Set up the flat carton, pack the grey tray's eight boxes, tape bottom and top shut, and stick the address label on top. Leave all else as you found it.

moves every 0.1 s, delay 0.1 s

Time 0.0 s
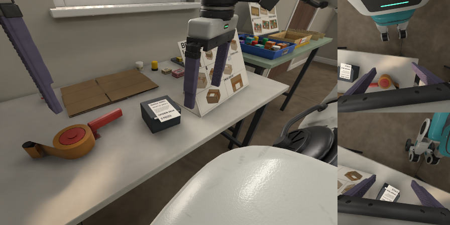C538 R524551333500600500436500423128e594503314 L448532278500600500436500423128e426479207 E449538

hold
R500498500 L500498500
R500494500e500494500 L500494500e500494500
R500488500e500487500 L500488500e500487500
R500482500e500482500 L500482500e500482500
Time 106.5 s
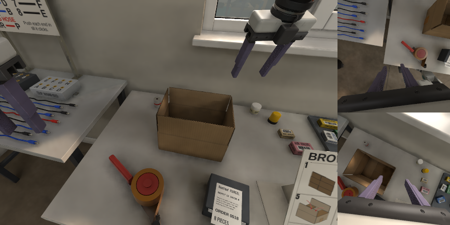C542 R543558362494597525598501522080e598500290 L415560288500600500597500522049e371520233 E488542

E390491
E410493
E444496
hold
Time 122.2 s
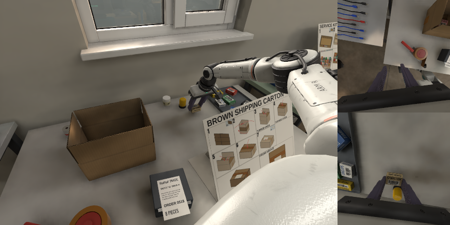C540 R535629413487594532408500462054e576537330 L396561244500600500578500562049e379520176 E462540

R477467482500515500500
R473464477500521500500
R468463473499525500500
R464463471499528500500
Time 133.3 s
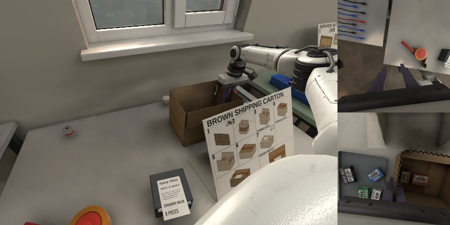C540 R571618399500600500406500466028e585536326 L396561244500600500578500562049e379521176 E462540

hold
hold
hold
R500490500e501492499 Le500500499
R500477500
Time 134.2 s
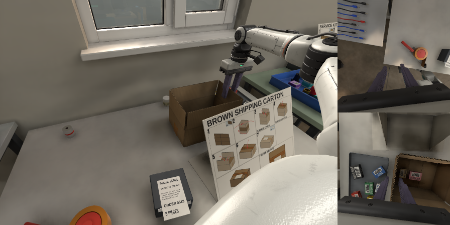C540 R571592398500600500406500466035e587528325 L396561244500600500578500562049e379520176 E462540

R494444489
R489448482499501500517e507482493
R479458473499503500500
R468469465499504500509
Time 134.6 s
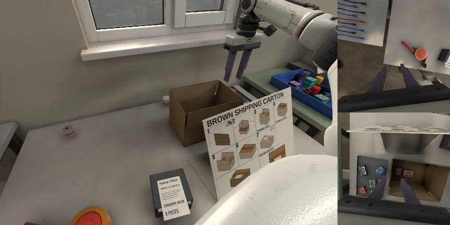C540 R564572389501600500405501468060e591522322 L396561244500600500578500562049e379521176 E462540

R460477459499505500500
R455481456499507500509
R454483454499507500500e502494497
R454484454499507501506e498491499
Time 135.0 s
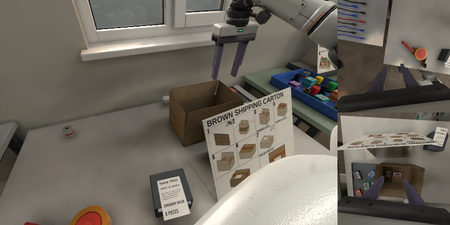C540 R545563370501600501403502478075e594521319 L396561244500600500578500562049e379520176 E462540

R453489453499506501500e494492502
R453495451498506501506e491493504
R453499451498506501500e487489505
R453500451498506501507
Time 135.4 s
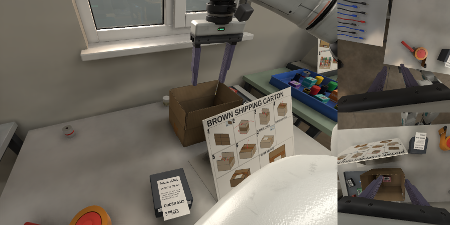C540 R525560350501600501401501487088e591516320 L396561244500600500578500562049e379520176 E462540

R454501451498506501500
R457501453498506501500
R466501463498505501500
R477502474498503501500
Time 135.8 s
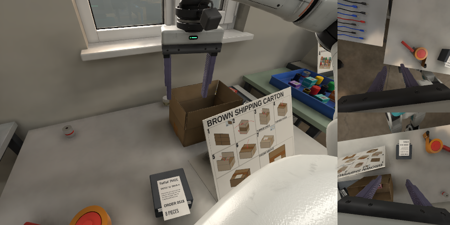C540 R510560334501600501400501495088e582511323 L396561244500600500578500562049e379520176 E462540

R488502486
R496501496499500500503
R499500500
hold
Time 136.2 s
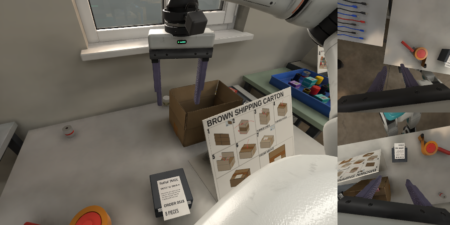C540 R507560330501600500400501495088e579510324 L396561244500600500578500562049e379520176 E462540

hold
hold
hold
hold
B500500502
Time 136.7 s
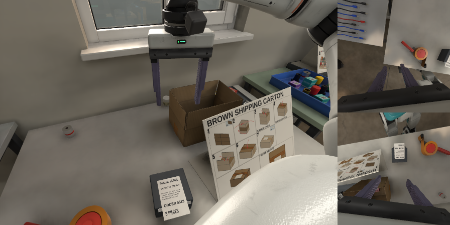C540 R507560330501600500400501495091e579510324 L396561244500600500578500562049e379520176 E462540

B499500507
B497500515
B495500523
R499500499 L500500499 B494500531
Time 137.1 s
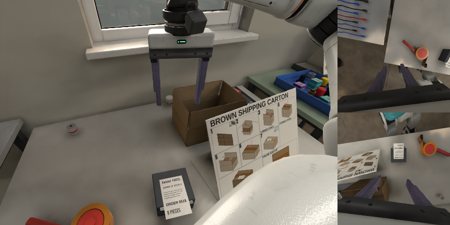C541 R507560330501600499400501495091e579510324 L396561244500600500578500562049e379520176 E462540

B492500539
B491500546
L500500499 B490499552
B489499558
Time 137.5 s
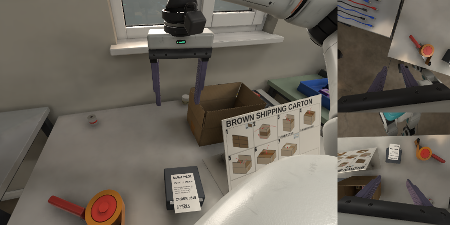C540 R507561330501600499400501495091e581510323 L396561244500600500578500562049e378521180 E462540

R500500500 B487499563
L500500499 B486499568
B486499572
B486499576
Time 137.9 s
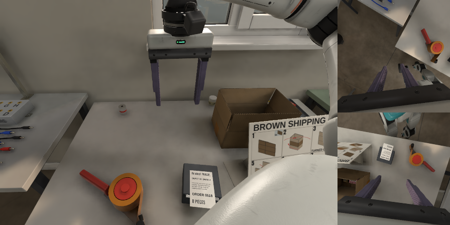C540 R506560330501600499400501495091e579510324 L396561244500600500578500562049e379521176 E462540

R499500500 B485499578
B484499580
B484499582
B484499582
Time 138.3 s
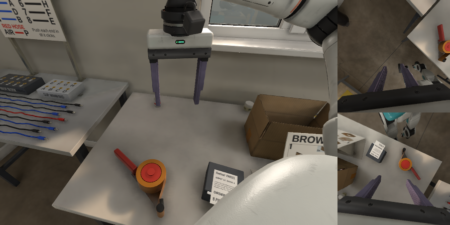C540 R506560330501600499400501495091e582510323 L396561244500600500578500562049e378521181 E462540

B484499581
B484499580
B485499579
B486499576
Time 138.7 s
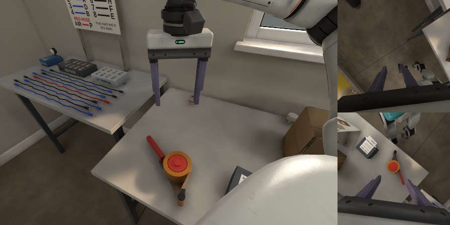C540 R506560330501600499400501495091e581510323 L396561244500600500578500562049e378521180 E462540

B486499572
B487499567
R501500500 B488499562
B489499557
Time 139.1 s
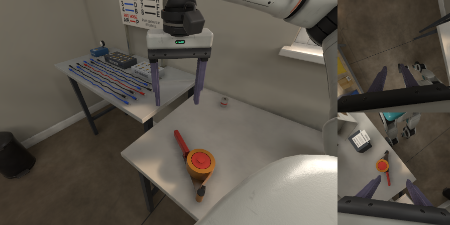C540 R506560330501600499400501495091e579510324 L396561244500600500578500562049e379521176 E462540

B490499551
B491500545
B493500538
R501500500 L500500501 B494500530
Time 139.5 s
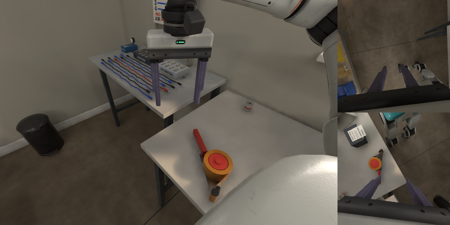C540 R506560330501600500400501495091e580510324 L396561244500600500578500562049e379521178 E462540

B496500522
B497500514
L500500501 B498500506
B496500501
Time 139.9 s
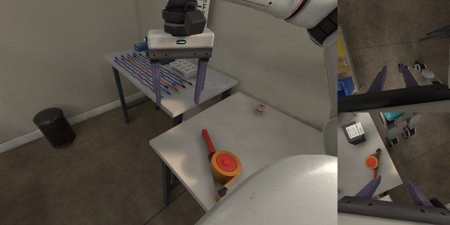C540 R507560330501600500400501495091e579510324 L396561244500600500578500562049e379521176 E462540

R501500501 B491500499
Re502497498 B482500499
B473500499
B465500499
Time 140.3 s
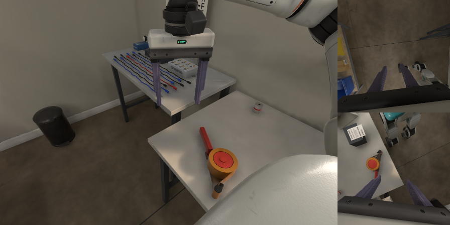C541 R507560330501600499400501495091e578509325 L396561244500600500578500562049e378520178 E462540

B458500499
B452500498
B447500498
B442500498
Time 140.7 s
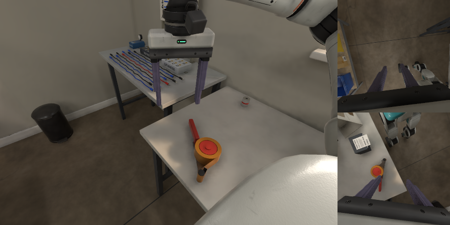C541 R507560330501600499400501495091e579509323 L396561244500600500578500562049e379520176 E462540

B437500498
B434500497
B432500497
B431501497
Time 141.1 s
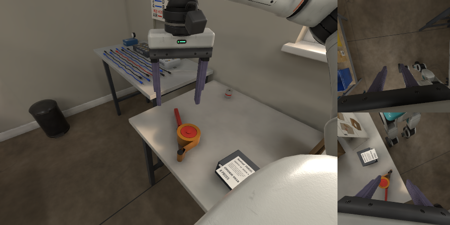C540 R507560330501600500400501495091e579509323 L396561244500600500578500562049e379520176 E462540

B430501497
B431500497
B433500497
B436500497
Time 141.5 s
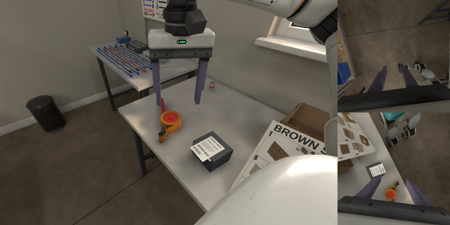C540 R507560330501600500400501495091e579509324 L396561244500600500578500562049e379520176 E462540

B439500498
B443500498
B449500498
B455500498
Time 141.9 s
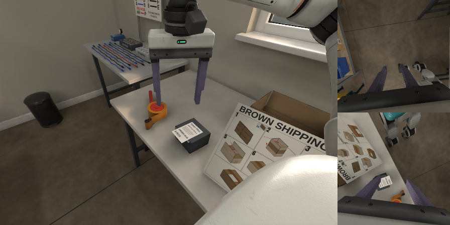C540 R507560330501600500400501495091e578509326 L396560244500600500578500562049e378521179 E462540

B462500498
B470500499
B478500499
B485500499
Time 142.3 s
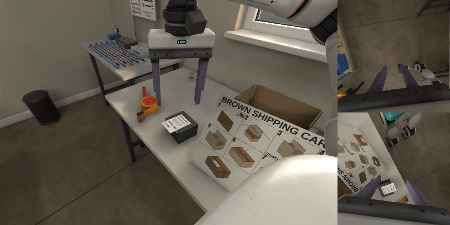C540 R507560330501600500400501495091e579509324 L396561244500600500578500562049e379521177 E462540

hold
B499500496
B503500486
B505500474
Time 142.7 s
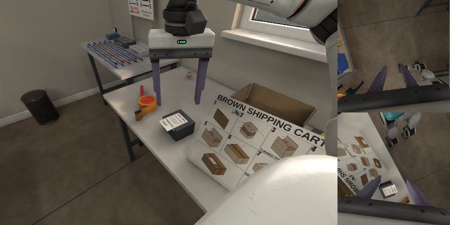C540 R507560330501600500400501495091e580509323 L396561244500600500578500562049e379520176 E462540

R501500500 B507500462
R501500500500501500500 L501500501 B509500452
B511499443
L500500501 B513499435
